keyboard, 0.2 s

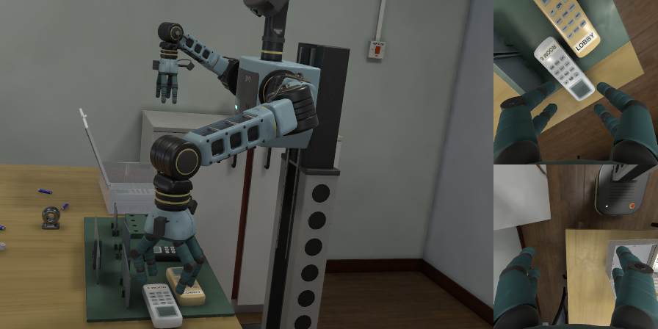R -256 253 1999, 0 100 0, 29 0 -96, 112, tips 19 -66 131, 19 66 131, -19 66 131, -19 -66 131. L -97 440 945, 0 100 0, 94 0 -35, 58, tips 19 37 131, 19 -37 131, -19 -37 131, -19 37 131. Base. Camera 525, 2 23 97, 99 -10 0

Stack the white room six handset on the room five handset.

L> f2 s1 q13
